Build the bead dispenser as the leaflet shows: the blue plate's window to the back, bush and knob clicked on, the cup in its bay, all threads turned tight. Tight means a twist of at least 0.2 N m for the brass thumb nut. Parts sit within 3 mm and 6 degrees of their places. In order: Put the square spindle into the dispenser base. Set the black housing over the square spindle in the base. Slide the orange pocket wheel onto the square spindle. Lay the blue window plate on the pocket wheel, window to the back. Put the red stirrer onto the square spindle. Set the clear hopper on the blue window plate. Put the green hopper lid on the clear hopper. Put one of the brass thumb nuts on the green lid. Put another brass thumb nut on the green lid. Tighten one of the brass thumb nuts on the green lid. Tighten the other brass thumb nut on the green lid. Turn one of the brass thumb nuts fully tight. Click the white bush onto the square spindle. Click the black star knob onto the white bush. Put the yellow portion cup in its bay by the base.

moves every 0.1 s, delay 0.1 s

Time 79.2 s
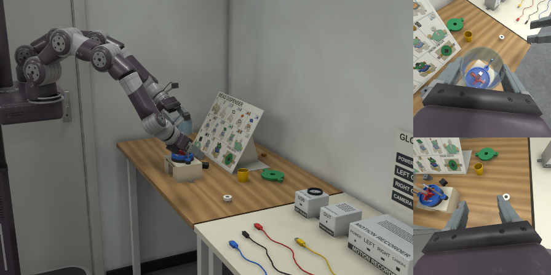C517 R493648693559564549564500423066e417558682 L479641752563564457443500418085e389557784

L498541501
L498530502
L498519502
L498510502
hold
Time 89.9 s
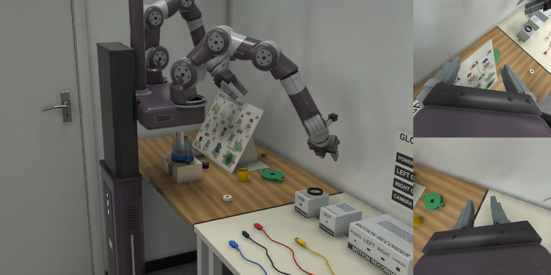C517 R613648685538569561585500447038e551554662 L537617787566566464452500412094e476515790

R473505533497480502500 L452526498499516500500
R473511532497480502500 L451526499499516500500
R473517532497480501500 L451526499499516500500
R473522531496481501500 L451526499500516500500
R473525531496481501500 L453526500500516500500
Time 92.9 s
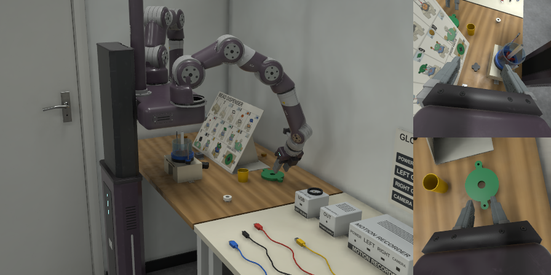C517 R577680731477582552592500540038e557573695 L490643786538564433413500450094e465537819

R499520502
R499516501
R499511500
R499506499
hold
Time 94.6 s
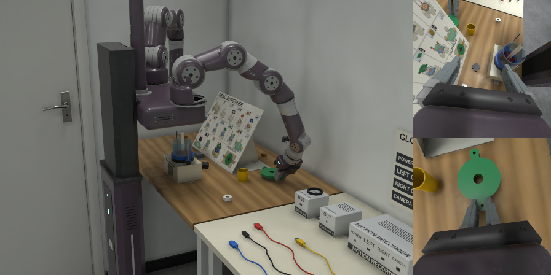C517 R577687732478582553592499540020e556581696 L490643786538564433413500450094e465537819

R477466488
R467465484
R461467481
R459472479
R462477481
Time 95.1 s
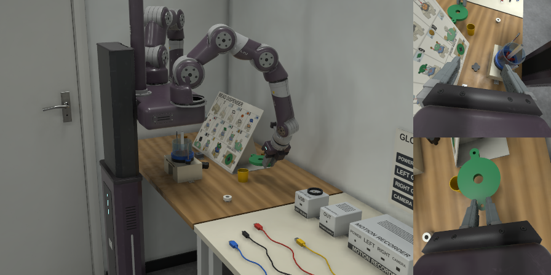C517 R561670725478582553592499539020e551560692 L490643786538564433413500450094e465537819

R468482484
R476486488
R484491493
R490495496
hold
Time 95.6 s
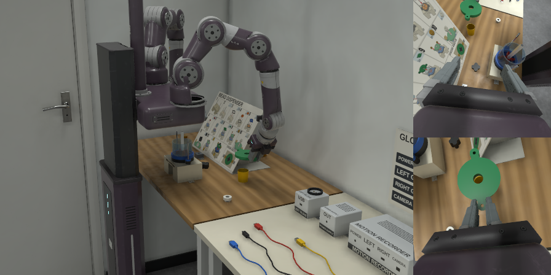C517 R548663718477582553592500540020e545549687 L490643786538564433413500450094e465537819

hold
R499499499
hold
B497500500
B487500500
B473500501
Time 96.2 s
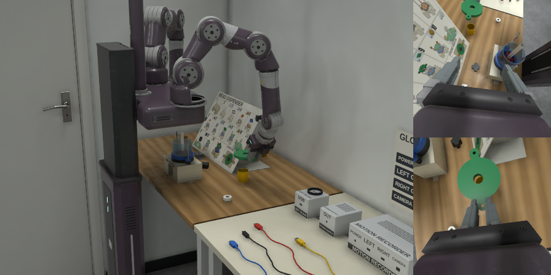C517 R547663718476582553592500540020e544549686 L490643786538564433413500450094e465537819

B460500501
B450500501
B443500501
B439500502
B439500502
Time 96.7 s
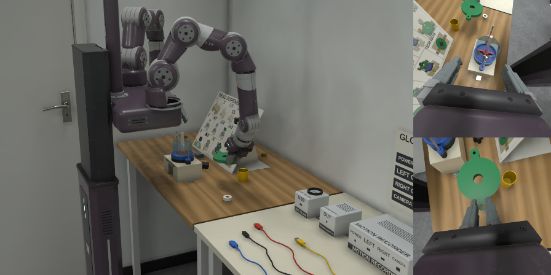C517 R524662707477582553591500540020e524548677 L466643775538564434413500450094e444537810

B442500502
B449500501
B459500501
B472500501
B486500500
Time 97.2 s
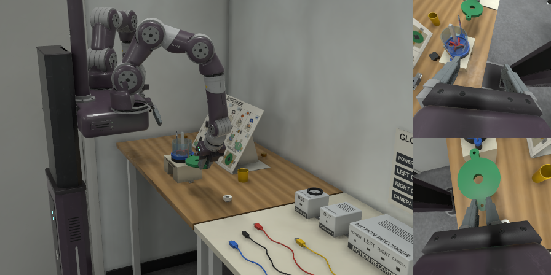C517 R499662696477582553591500541020e498549666 L440643764539564434414501449094e418537798

hold
hold
hold
hold
hold
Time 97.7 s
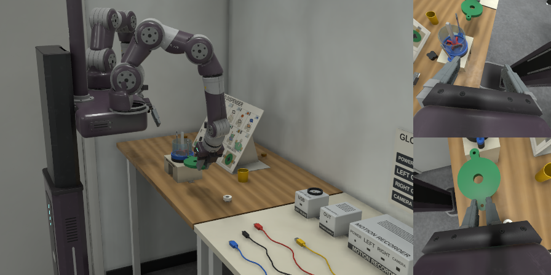C517 R499663696476582552591501541020e495549665 L441643764539564434414500450094e415537796

R496492502
R497485507
R496474514
R494464520
R492461522
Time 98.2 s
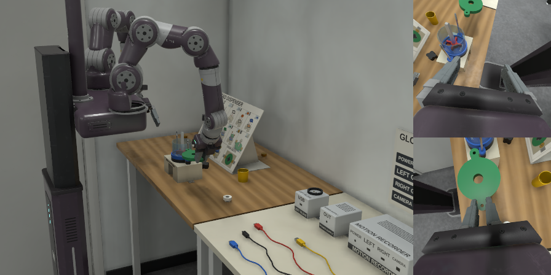C517 R497655700477582552591500541020e492543667 L440643763539564434414500450094e415537796

R490464523
R489472527
R488481533
R487487540
R485491545
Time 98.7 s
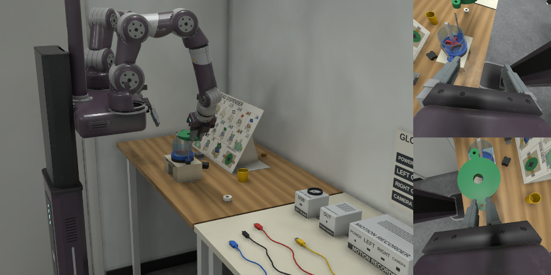C517 R492640716477582552591500541020e483529676 L440643763539564434414500450094e415537796

R484494546501499500500
R484497543
R487501534501500500500
R491504525
R494506516
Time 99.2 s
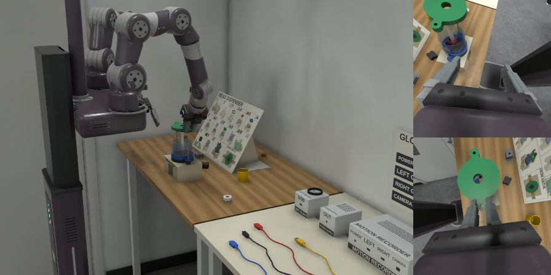C517 R484639738476582552591500542020e476528690 L440643764539564434414500450094e415537796

R497506507
R499503502
R499501499
hold
hold
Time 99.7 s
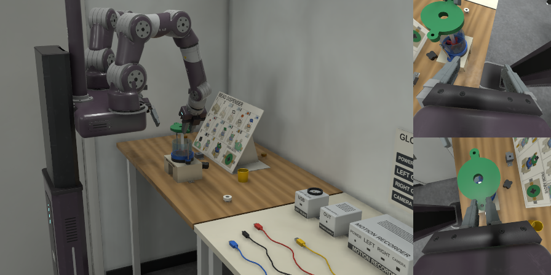C517 R483641742476582552591500541020e476531693 L440643764539564434414500450094e415537796

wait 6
R500499498
hold
hold
hold
R500503498
R500507498501500500500
